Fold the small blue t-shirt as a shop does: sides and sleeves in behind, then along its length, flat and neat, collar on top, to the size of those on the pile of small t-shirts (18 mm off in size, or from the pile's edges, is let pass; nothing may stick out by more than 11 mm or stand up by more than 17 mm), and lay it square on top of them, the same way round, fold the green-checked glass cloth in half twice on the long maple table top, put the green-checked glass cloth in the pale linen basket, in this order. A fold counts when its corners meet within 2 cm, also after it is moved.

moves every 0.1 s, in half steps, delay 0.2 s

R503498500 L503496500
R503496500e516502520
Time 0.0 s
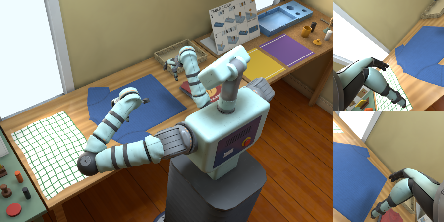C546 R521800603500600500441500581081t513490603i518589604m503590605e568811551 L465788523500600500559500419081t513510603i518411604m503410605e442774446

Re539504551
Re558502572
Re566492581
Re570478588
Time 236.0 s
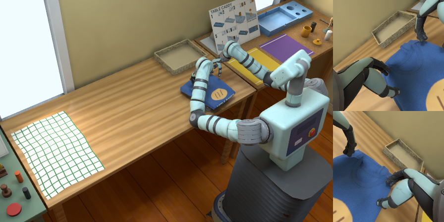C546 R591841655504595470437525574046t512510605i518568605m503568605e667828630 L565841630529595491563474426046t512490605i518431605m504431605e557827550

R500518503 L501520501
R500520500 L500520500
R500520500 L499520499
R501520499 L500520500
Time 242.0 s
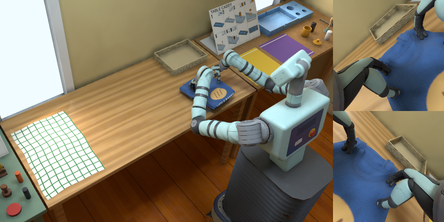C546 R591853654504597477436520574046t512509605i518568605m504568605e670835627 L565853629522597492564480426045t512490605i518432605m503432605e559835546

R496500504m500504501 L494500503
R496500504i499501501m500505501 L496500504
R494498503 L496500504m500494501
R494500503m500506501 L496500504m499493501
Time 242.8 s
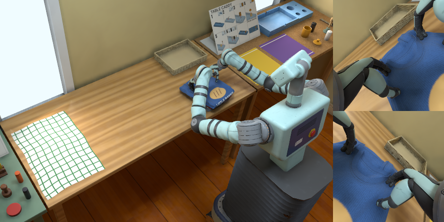C546 R589853656504597477436520574046t512509605i517567606m504568605e668833627 L563853631522597492563479425045t512490605i518432605m504434605e559833547

Ri500502499
Li499500500m500491501
hold
Ri500502500m500505501 Lm500490501
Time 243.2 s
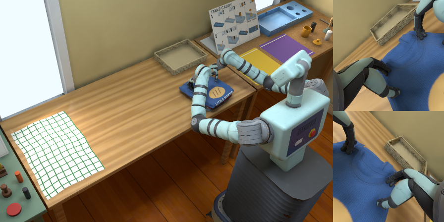C546 R588854657504597477436520574046t512509605i517568606m503569605e667832627 L562853631522597492563479425045t512490605i518431605m503433605e559833548

hold
Ri501502500m501505500 Lm499491501
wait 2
R499500501m500504501 L497502500
R496498504 L494502503
R494498503i500501501 L493502504
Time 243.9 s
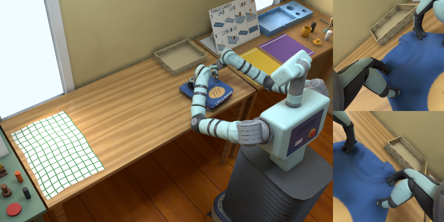C546 R588854657504597477436520574047t512510605i518569605m504570605e667832627 L562853631522597492563479425046t512490605i517431605m503431605e559833548

R496500504i500500501m500503501 L494502505
R496500504 L494502505m500491501
R496500504m500503501 L494502503
R496500504i499501500 L494500503
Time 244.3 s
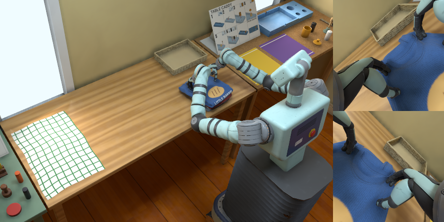C546 R587853658504597477436520574047t512509605i518569606m504569605e666832628 L561853633522597492563479426047t512490605i517431605m503431605e559832549

R496500504 L493500504
R496500504 L494500505m500493501
R496500504 L494500505
R497500506 L494502503m500494501
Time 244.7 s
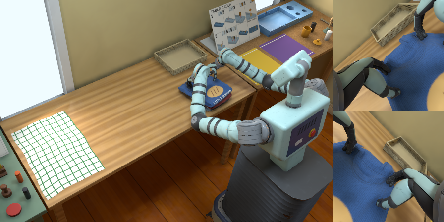C546 R586854659504597477436520574046t512509605i517568606m504569605e665831628 L560853634522597492563479426047t512490605i517431605m504430605e559831549

R497500506i500502499m499504500 L494502503
R496500504 L493500504
R496500504 L494500505m499494501
R497500506i501502500 L496502504m499495501
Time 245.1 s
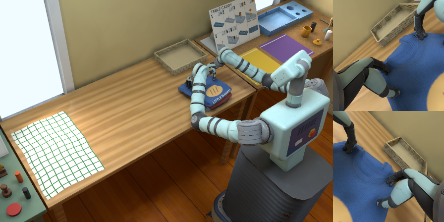C546 R585854660504597477436520574046t512509605i517568605m503569605e665830628 L559853635522597492563479425047t512490605i517431605m504430605e559831550

R497498506m500504501 L494502503
hold
L497500500
hold
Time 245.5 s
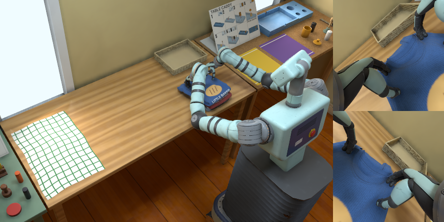C546 R585854661504597477436520574047t512509605i518569605m503569605e664828628 L558853636522597492563479425046t512490605i517431605m503431605e559830551

Ri500501501
hold
Rm500503501
Ri500501500
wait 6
Ri499501500m501503500
hold
hold
hold
Lm500494501
Rm500503501
hold
Ri500500499m499502501
Ri501500499
hold
hold
Rm500503500
Ri500501501
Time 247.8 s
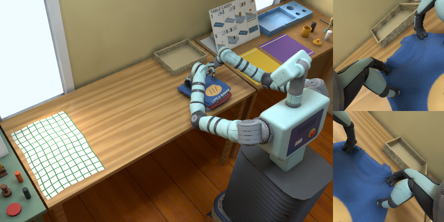C546 R584854661504597477436520574047t512509605i518569605m503569605e664828628 L558853636522597492563479425046t512490605i517431605m504431605e559830551

Lm499495501
hold
Li501500500
Rt500503500i500497500m500498501 L500500500t500497500i500503500m500501500
R500492500t500505500i500495500m500496500 L500494500t500495500i500505500m500504500
R501484499m500495500 L499488499i500505500m500505500
R502476496t500504500i500496500m500496500 L500478497t500499500i500501500m500501500
R503468497t500504500m500499500 L502470496t500494500i500504500m500502500
R503462497t501509498i500494499m500497499 L503466497t500498500i500501500m500502500
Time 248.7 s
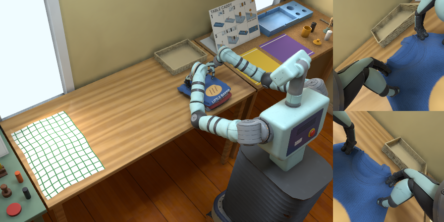C546 R584852662504597476436520574040t512513605i518565605m503565605e663828628 L558853636523597492563479426039t513486605i518435605m503435605e559829551

R503462497t501514497i499491498m500495499 L503464497503500500500t500496500i500503500
R507464493503500503500t500499500i500501500m500499500 L506464492504500502500t500501500i500499500m500501500
R513466488504500507500 L510466488508500503500t500501500i500499500
R519468482505500509500 L518466481510500505500i500499500
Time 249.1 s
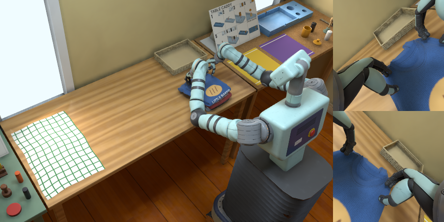C546 R584845662504597477436520574026t513522603i518558605m504562605e662825629 L558846636522597493563480425033t513483605i518438605m503437605e558827552

R524468476505500509500 L524466476510500505500
R530472470505500509500 L528470471508500503500
R531476469505500509500 L528474469508498503500
R528482469505500509500 L528480469510498505500
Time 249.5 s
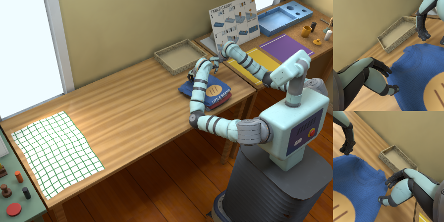C546 R588839658497598480435513575033t513517604i518562605m503562605e666828630 L561839633519598500564487424034t513484605i518437605m503437605e557828549

R527488470504502507500 L530486470508500503500
R527492470504500507500 L528492471506502503500
R525496471503500506500 L525496471506500503500
R524498470503500503500 L525496471506500503500
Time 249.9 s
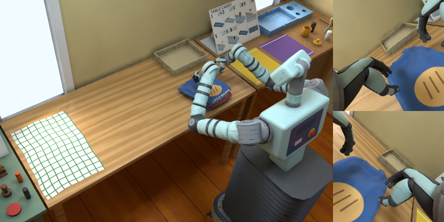C546 R594835652491598485435505576033t513516604i518563605m503562605e672834629 L567835626517598507565495424034t513484605i518437605m503437605e556832546

R525498469504500504500 L525498471506500503500
R525496469504500504500 L525498471506500503500
R525496469504500504500 L527498470503500503500
R527498467503500503500 L528496469503500503500
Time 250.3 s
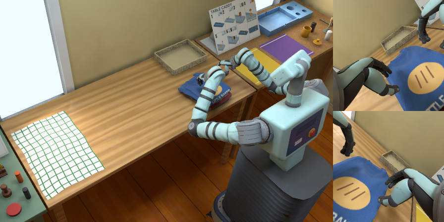C546 R599835645486598488435500576033t513516604i518563605m503562605e677839627 L572835620514598512565500424034t513484605i518437605m503437605e556835542

R527498467503500503500 L527498470504500502500e509518489
R521498470503500503500 L524498473504500502500
R519498474503500503500 L521496475503500503500
R515496481 L516496479503500503500
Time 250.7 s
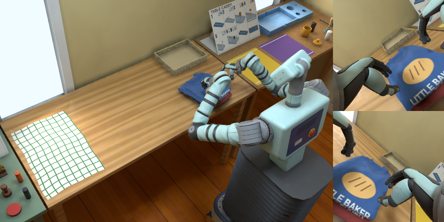C546 R604835639483598491435496576033t513516604i518563605m503562605e682843626 L578835614512598515565504424034t513484605i518437605m503437605e556839539

R512498486501500501500 L512498486
R506498492
hold
hold
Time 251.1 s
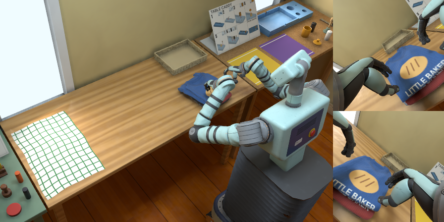C546 R607835634481598493436493576033t513516604i518563605m503562605e684845624 L581835610510598518565507424034t513484605i518437605m503437605e557840537

L502496496
R503500494 L504498496
R505504493 L507504493501500501500
R507508490501500501500 L510510491
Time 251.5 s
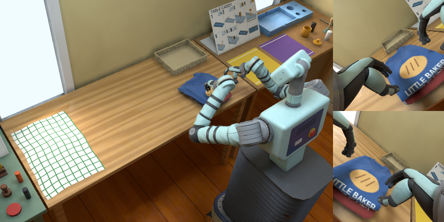C546 R607835634481598493436493576033t513516604i518563605m503562605e684845624 L581835610510598517565507424034t513484605i518437605m503437605e557840537

R510512488503500503500 L512512489501500501500
R510518488503498503500 L515514489503500503500
R510520488503498503500 L515518489503500503500
R509520486503500503500 L513520491503500503500
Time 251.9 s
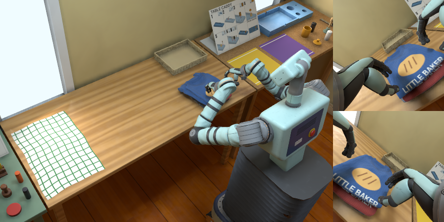C546 R609837632480598494436491576033t513516604i518563605m503562605e686847623 L583838608510598518565508424034t513484605i518437605m503437605e558842536

R508520488 L510520491503500503500
R507520490501500501500 L510522491504500502500
R506522492503500503500 L507522493
R505522493504500502500 L506522495501500501500
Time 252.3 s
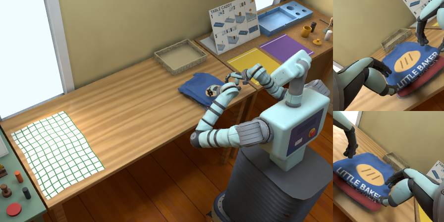C546 R610843630478598496435489576033t513516604i518563605m503562605e691851620 L585843606507598520565511424034t513484605i518437605m503437605e559846532

R503522497504500502500 L504522496503500503500
R501524499 L502522496
R501522499 L500522497
R501520499 L501520499
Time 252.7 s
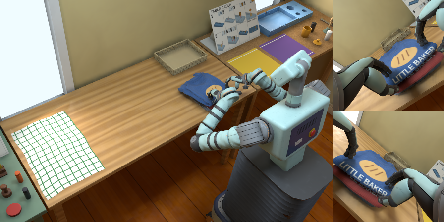C546 R611848629477597498436486575033t513516604i518563605m503562605e696854618 L587848606506597523564514425034t513484605i518437605m503437605e559848528

R500518497 L501518499
R500514497 L501514499
R501508499 L500508497
hold
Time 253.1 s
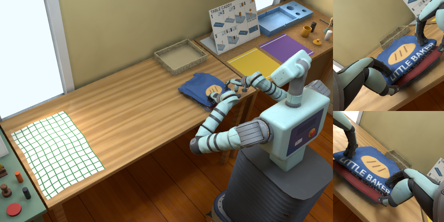C546 R611853629477597498436486575033t513516604i518563605m503562605e699855616 L587853606506597523564514425034t513484605i518437605m503437605e558849525

L500500500
hold
hold
R499500501m500500501 L500498500
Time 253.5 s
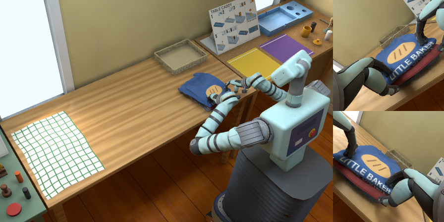C546 R611855629476597498436486575034t513516604i518563605m503563605e699855616 L586855606506597523564514425034t513484605i518437605m503437605e558849524

R497500503 L497498503
R496498504 L496498504m500499501
R496498504 L496498504
R496498504 L496498504m500498501
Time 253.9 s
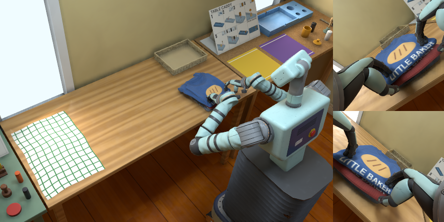C546 R611855630476597499436486575034t513516604i518563605m504562605e699855616 L586855606505597523564514425034t513484605i518437605m504438605e558848525

R496498504 L497498506
R496498504 L497498506m500497501
R497498506 L496498504
Rm500503501 Lm500496501
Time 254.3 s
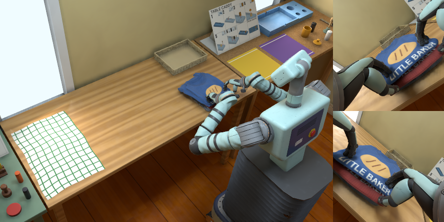C546 R610855631477597498436486575033t513516604i518563605m504561605e698855616 L585855607506597523564514425034t513484605i518437605m504439605e557848525

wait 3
Rm499503500
Rm499504500 Lm499497501
hold
Rm500503501
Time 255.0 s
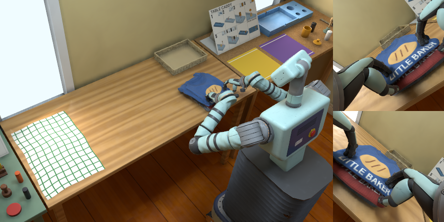C546 R609855631477597498436486575033t513516604i518563605m504562605e698854617 L584855608506597523564514425034t513484605i518437605m504437605e557847525

R499498499
hold
Rm500501501
hold
hold
Rm501500500 Lm500498501
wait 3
R499498501 L499498501m501497500
